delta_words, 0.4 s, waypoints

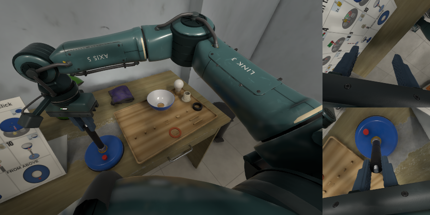R -233 317 232, 0 100 1, -100 0 1, 20. L -465 200 111, -1 100 1, 80 1 -60, 64. Base. Head -22 45. Camera 501, 0 71 71, 100 0 0

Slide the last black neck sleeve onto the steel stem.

R down 2 tipaway 0 open 12 L right 0 close 1 B500500500
